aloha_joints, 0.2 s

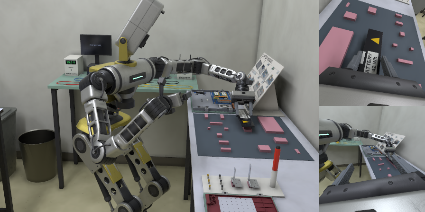R joints 34 24 -6 110 -62 88 -62, 367 -81 1008, -22 97 -8, 90 23 36, 110. L joints 71 74 -75 88 -54 55 -59, 512 323 853, 40 -64 -65, -85 -53 0, 55. Torso joints 282. Base. Camera 1055 -1197 1415, -54 78 -32, 82 57 2
[1.236, 1.299, -1.303, 1.540, -0.946, 0.961, -1.033, 0.50, 0.594, 0.425, -0.106, 1.925, -1.083, 1.542, -1.085, 1.00, 0.282, 0.000, 0.000, 0.000]

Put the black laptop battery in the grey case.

[1.188, 1.434, -1.289, 1.635, -0.882, 0.958, -1.096, 0.45, 0.593, 0.425, -0.105, 1.927, -1.083, 1.542, -1.085, 1.00, 0.282, 0.000, 0.000, 0.001]
